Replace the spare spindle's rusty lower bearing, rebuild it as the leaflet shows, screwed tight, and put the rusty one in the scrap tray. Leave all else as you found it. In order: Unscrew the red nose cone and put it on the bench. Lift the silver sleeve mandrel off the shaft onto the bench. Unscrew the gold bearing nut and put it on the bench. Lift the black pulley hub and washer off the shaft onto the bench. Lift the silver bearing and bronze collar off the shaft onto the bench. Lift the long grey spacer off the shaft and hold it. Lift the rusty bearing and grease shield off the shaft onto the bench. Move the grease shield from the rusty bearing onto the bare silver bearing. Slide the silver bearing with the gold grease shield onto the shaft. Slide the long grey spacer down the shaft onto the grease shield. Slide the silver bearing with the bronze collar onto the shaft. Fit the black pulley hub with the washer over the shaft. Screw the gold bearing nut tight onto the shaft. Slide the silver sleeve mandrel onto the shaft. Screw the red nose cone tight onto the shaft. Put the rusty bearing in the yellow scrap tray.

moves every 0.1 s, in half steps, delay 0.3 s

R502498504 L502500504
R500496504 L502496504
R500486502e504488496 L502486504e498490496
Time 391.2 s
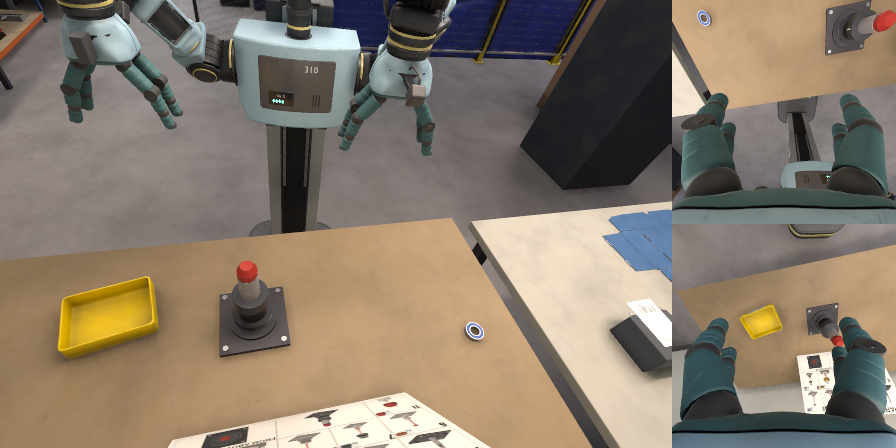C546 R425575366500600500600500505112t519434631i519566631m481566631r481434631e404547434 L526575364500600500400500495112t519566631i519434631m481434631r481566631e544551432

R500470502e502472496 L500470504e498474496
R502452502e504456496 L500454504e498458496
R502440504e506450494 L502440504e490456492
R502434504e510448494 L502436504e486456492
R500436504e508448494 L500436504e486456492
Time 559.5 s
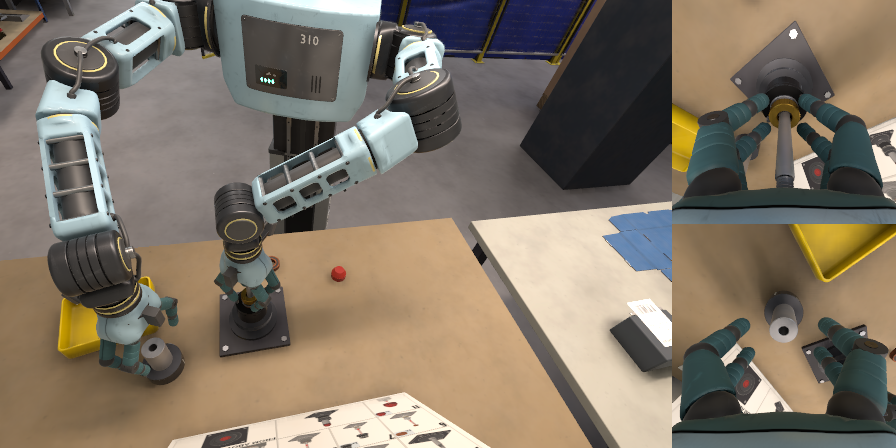C546 R435646307501600500520500598070t519457631i519543631m481543631r481457631e408569376 L472647332500600500593500463030t518523631i519477631m481477631r481523631e536559360

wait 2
Lt500488500i500511500m500512500r500489500
hold
Lt500494500i500511500m500511500r500489500
Lt500499499i500505500m500503500r500495500
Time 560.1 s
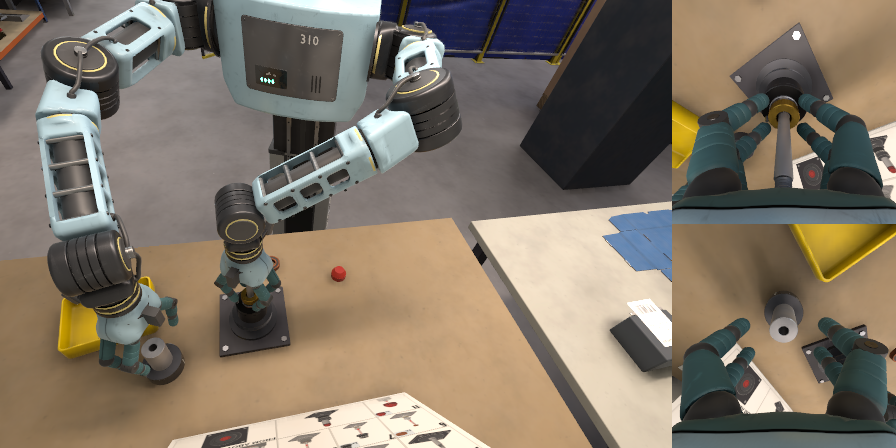C546 R435646307501600500520500598070t519457631i519543631m481543631r481457631e408569376 L472647332500600500594500465029t518522631i519477631m481477631r481523631e536558360

Lt500495498i500503499m500505498r500497499
Lt500490496i500509495m500512494r500490495
Lt500486494i500516492m500518491r500483492
Li500517492m500519491r500483492
L500498502500524500500m500518492
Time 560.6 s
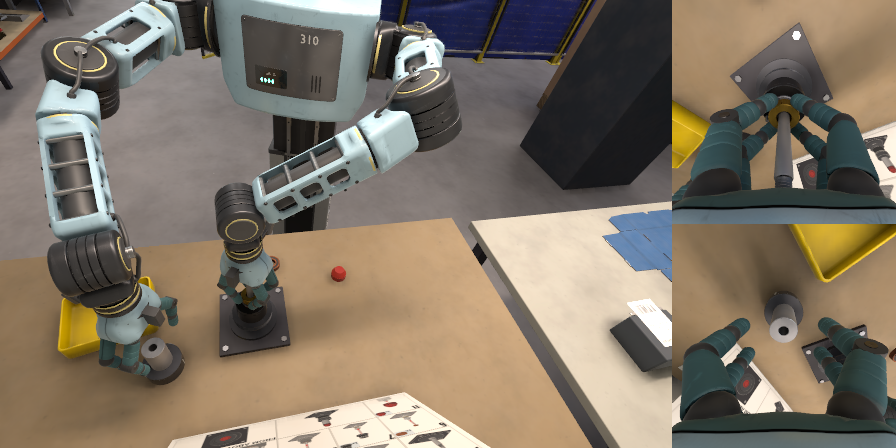C546 R434646307501600500520500598070t519457631i519543631m481543631r481457631e408569376 L472647332500600500594500465011t519514631i519486631m481486632r481515632e536558360

L500496502500568500500
L500498502500610500500
L500498502500632500500t499490496
L500498502500638500500
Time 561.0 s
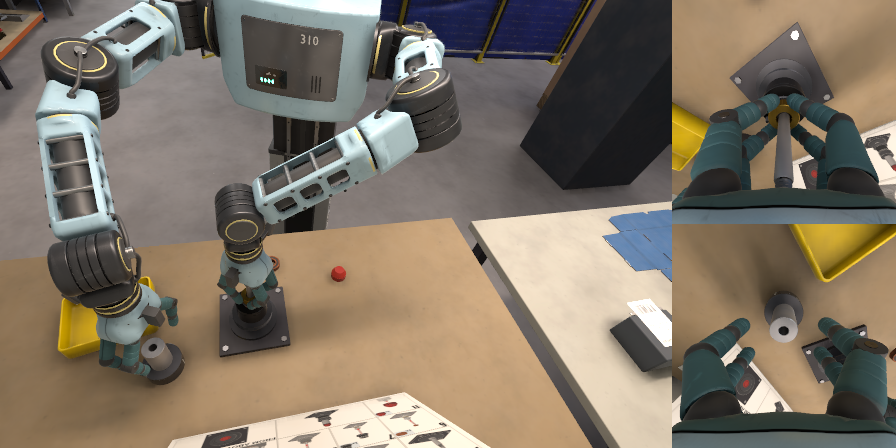C546 R435646307501600500520500598070t519457631i519543631m481543631r481457631e408569376 L472647332500600500591500459006t519510630i519488630m481487631r481513631e536559360

L500498502498640500500
L500498502498640500500
L500498502500640500500
L498498502500640500500
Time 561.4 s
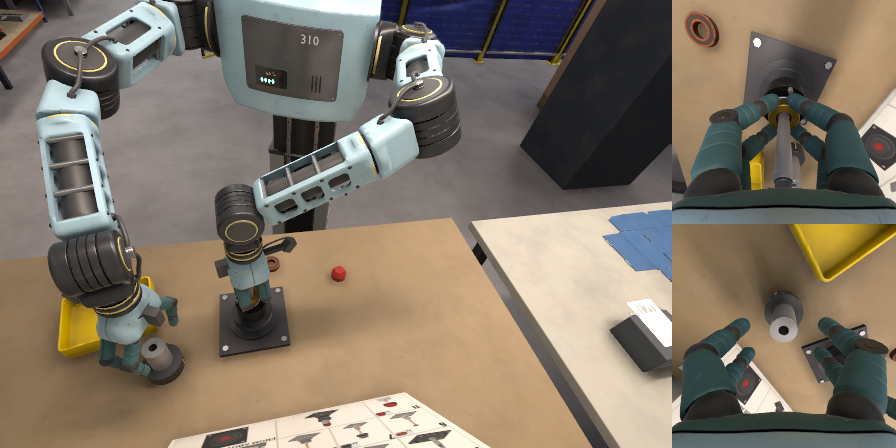C546 R435646307500600500520500598070t519457631i519543631m481543631r481457631e408569376 L472647332500600500538500407006t519510630i519488630m481487631r481513631e537561359

L498498502500640500500
L501498504498640500500
L501498504500640500500
L501498504500640500500e498506498
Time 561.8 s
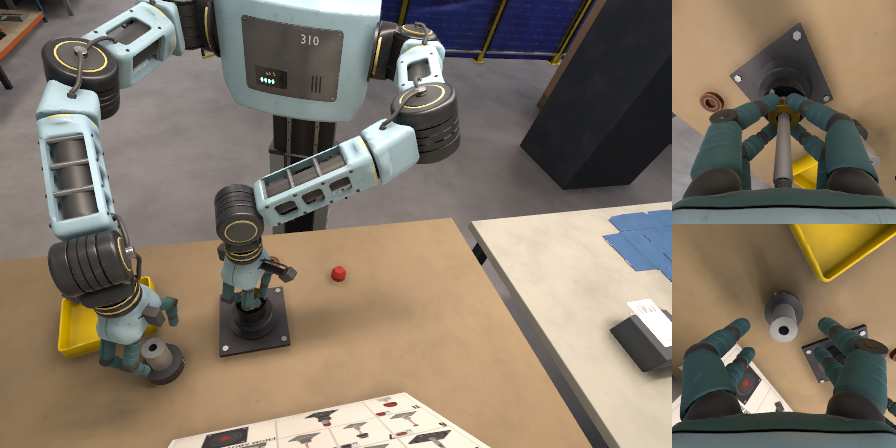C546 R435646306500600500520500598070t519457631i519543631m481543631r481457631e408569376 L472647332500600500457500410006t519510630i519488630m481487631r481513630e538563359

L501498504500640500500
L501498504500640500500
L501498504500640500500
L501498504500640500500
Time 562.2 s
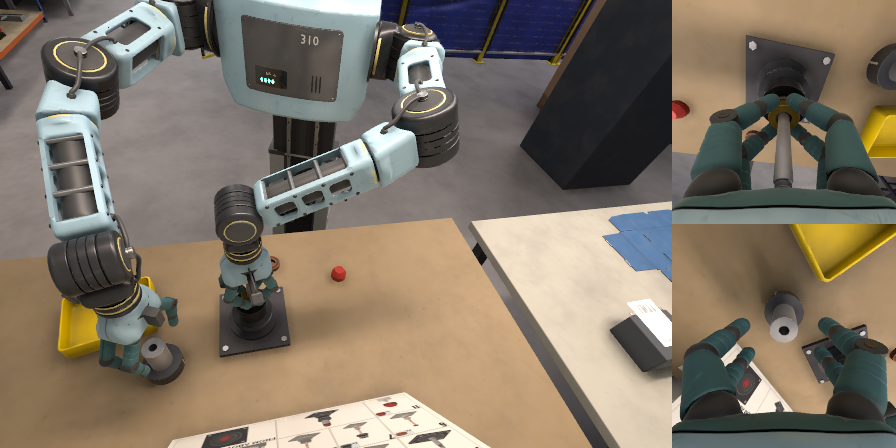C546 R435646306501600500520500598070t519457631i519543631m481543631r481457631e408569376 L472648332500600500404500472006t519510630i519488630m481487631r481513631e539565359

L501498504500640502500
L501498504500640502500
L500498502500640502500
L500498502500640500500
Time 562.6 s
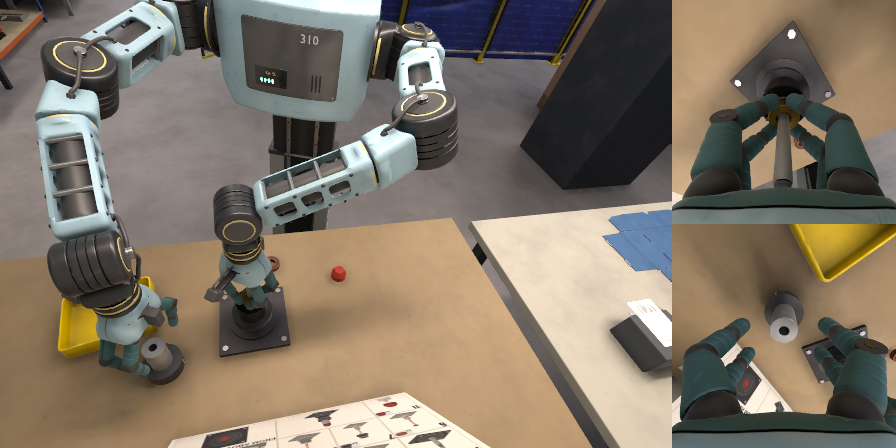C546 R435646306501600500520500598070t519457631i519543631m481543631r481457631e408569376 L472648332501600500415501552006t519510630i519488630m481487631r481513631e539566359

L500498502500640500500e496500501
L500498502500640500500
L500498502500640500500
L500498502500640500500
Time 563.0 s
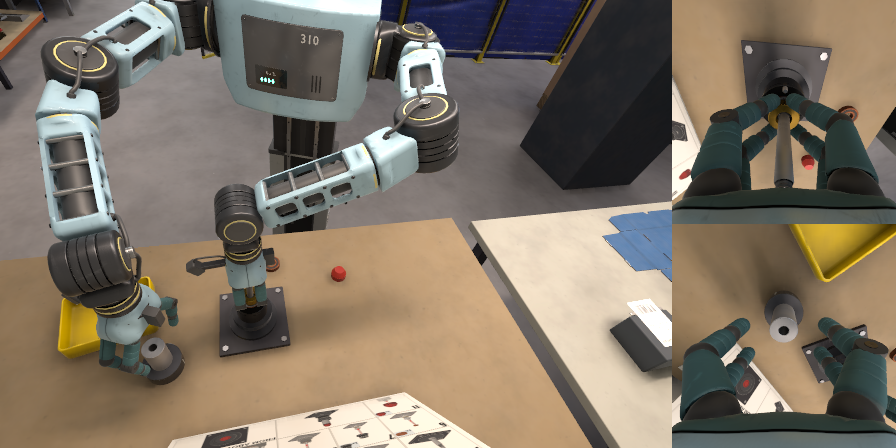C546 R435646306500600500520500598070t519457631i519543631m481543631r481457631e408569376 L472648332500600500481500598005t519510630i519488630m481487631r481513631e539567359

L502498502500640500500
L502498502500614500500
L500498502500570500500
L500496502500530500500
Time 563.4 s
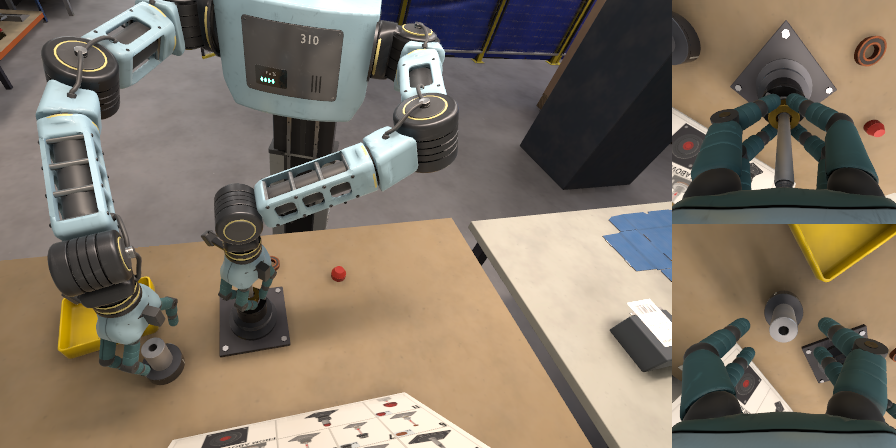C546 R435646307500600500520500598070t519457631i519543631m481543631r481457631e408569376 L472648332500600500560500580005t519510630i519489630m481487631r481513631e539567359

hold
hold
hold
L500498502500496500500t499493497i500512495m500515494r500486494
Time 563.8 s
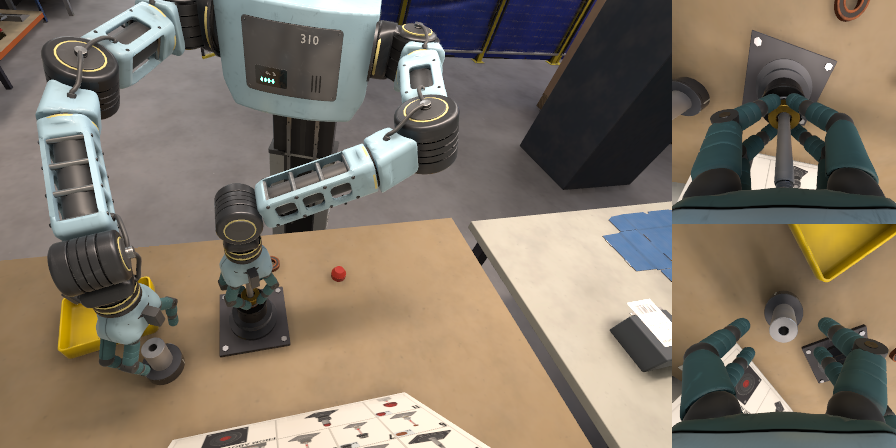C546 R435646307500600500520500598070t519457631i519543631m481543631r481457631e408569376 L472648332500600500587500549005t519510630i519489630m481487631r481513631e540568359

L500498502500494500500t499501499i500503498m500505497r500495497
L500498502500492500500t499510501i500492501m500494500r500506500
L502498502500484500500t499512501i500489501m500490500r500509500
L502498502500448500500t499512501i500488501m500489500r500510500
L502498502500408500500m500493501r500507501
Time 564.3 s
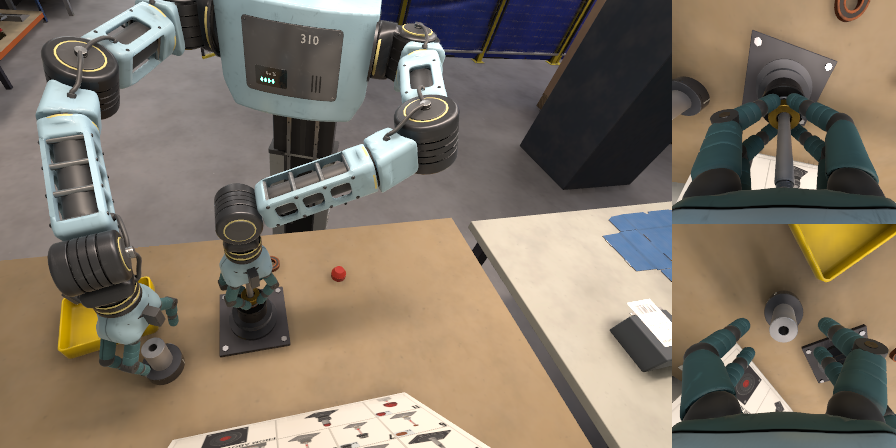C546 R435646307500600500520500598070t519457631i519543631m481543631r481457631e408569376 L472648332500600500587500550006t519511630i519488630m481487631r481514631e540568359

L500498502500376500500t500502500i500497500m500497500r500502500
L501498504500364500500
L501498504500362500500r500499500e496492501
L503500504498362500500m500501500
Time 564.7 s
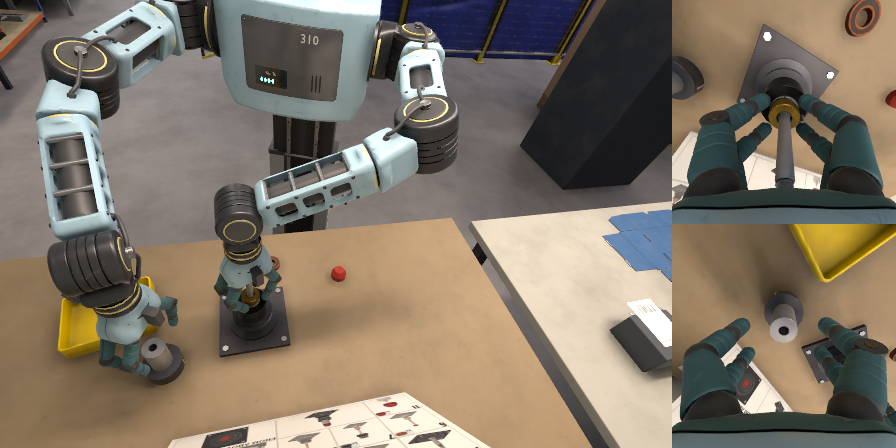C546 R435646307501600500520500598070t519457631i519543631m481543631r481457631e408569376 L472647332500600500571500571031t518524631i519477631m481477631r481523631e540568359

L502500502498362500500t500499500
L500500502498362500500
L500498502500362500500
L500498502500362500500
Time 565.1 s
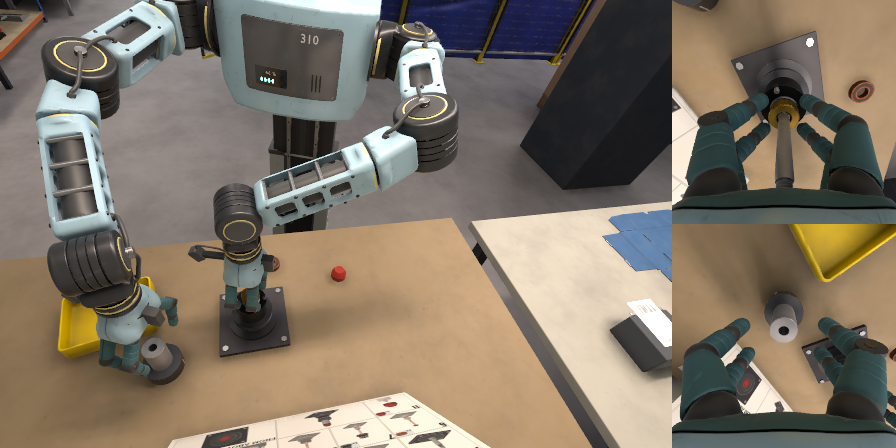C546 R435646306501600500520500598070t519457631i519543631m481543631r481457631e408569376 L472647332500600500497500600031t518524631i519476631m481476631r481523631e539567359

L503498504500362500500
L503498504500362500500e494492499
L503498504498362500500
L500498502498362500500
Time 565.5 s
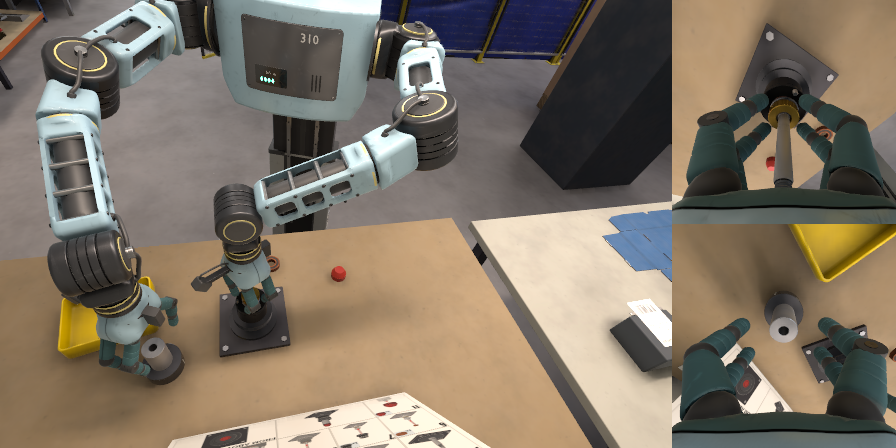C546 R435646306501600500520500598070t519457631i519543631m481543631r481457631e408569376 L472647332500600500425500566030t518523631i519476631m481477631r481523631e539566359

L500500502500362500500
L500500502500362500500
L500500502500362500500
L500498502500362500500
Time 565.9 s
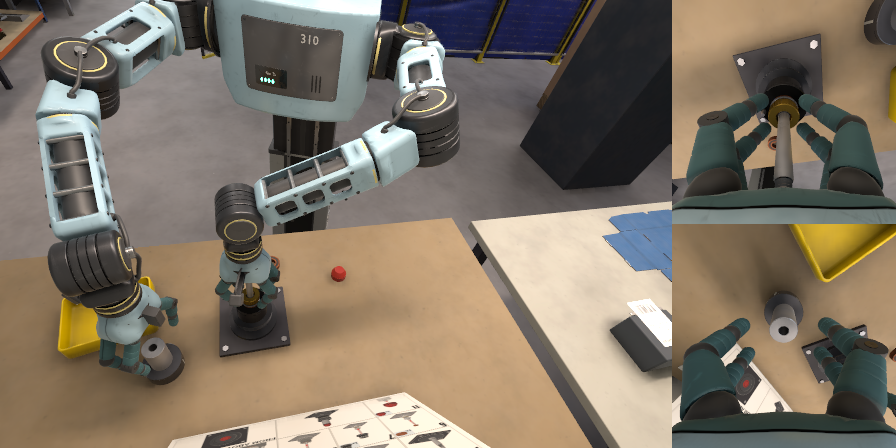C546 R435646307501600500520500598070t519457631i519543631m481543631r481457631e408569376 L472647332500600500401500489030t518523631i519476631m481477631r481523631e539564359

L502498502500360500500
L502498502500360500500e492488501
L503498504500362500500
L501498504500362500500
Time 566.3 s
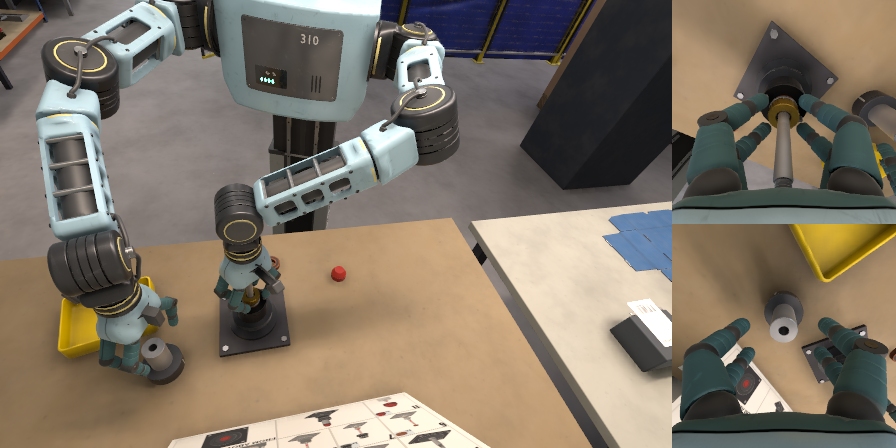C546 R435646306501600500520500598070t519457631i519543631m481543631r481457631e408569376 L472648332500600500440500420030t518523631i519476631m481477631r481523631e538564359

L500498502500362500500
L500500502500362500500
L502500502500362500500
L500498502500370500500
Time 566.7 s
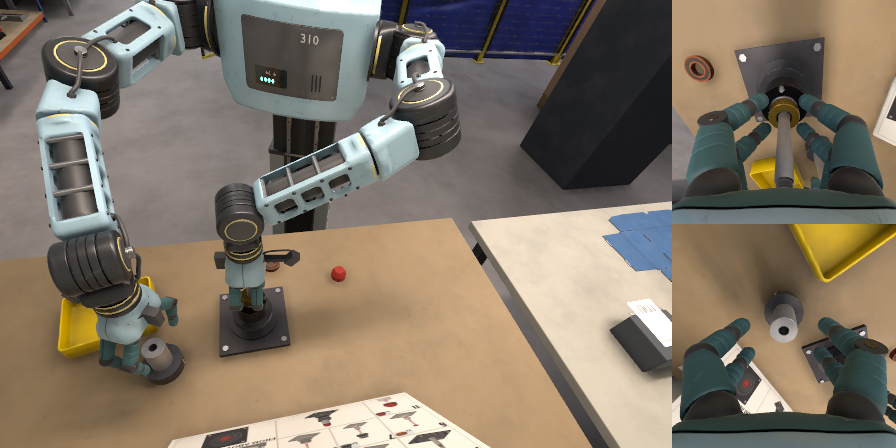C546 R435646306501600500520500598070t519457631i519543631m481543631r481457631e408569376 L472647332500600500519500402030t518523631i519476631m481477631r481523631e537561359

L502498502500408500500
L500498502500452500500
L502500502500484500500
hold
